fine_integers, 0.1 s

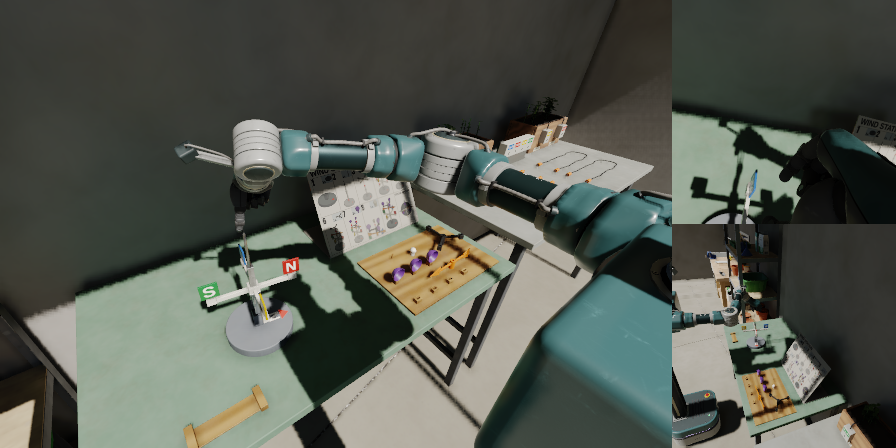R 647 110 325, 13 19 -97, 91 -42 4, 22, tips 15 21 124, 15 73 125, 6 43 74, -10 40 66, -21 39 59. Base. Camera 88 270 683, 67 -49 -56, -58 -81 2
64652,11024,32535,-25498,-16404,-3282,2246,1512,2069,12448,1543,7302,12517,623,4328,7418,-989,4027,6585,-2106,3870,5940,0,0,0

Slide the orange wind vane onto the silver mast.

64634,5450,32894,-26691,-14485,-3530,2351,1509,2002,12447,1536,7223,12511,622,4432,7437,-990,4030,6695,-2075,3861,5932,2,-4,0
